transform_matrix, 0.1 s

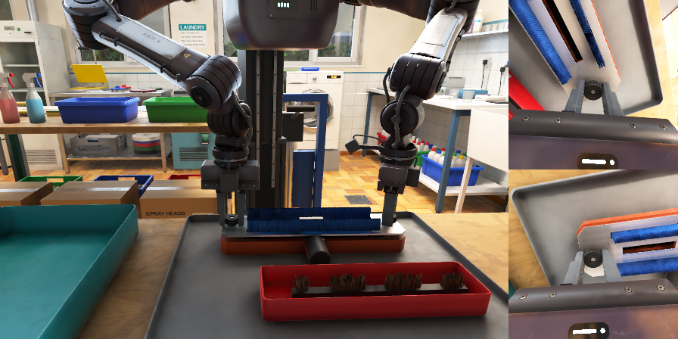R 359 -257 63, 0 0 -100, 39 92 0, 27. L 469 51 63, 0 0 -100, -64 76 0, 27. Base. Camera 945 -440 366, -88 35 -31, 37 93 0
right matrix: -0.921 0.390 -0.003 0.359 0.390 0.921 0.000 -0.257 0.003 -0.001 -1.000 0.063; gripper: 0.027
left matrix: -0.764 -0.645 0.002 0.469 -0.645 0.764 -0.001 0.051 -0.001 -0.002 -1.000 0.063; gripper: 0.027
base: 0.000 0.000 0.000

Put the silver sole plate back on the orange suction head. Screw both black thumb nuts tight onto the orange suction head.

right matrix: -0.919 0.395 -0.003 0.359 0.395 0.919 0.000 -0.258 0.002 -0.001 -1.000 0.062; gripper: 0.040
left matrix: -0.769 -0.639 0.001 0.469 -0.639 0.769 0.000 0.051 -0.001 -0.001 -1.000 0.063; gripper: 0.041
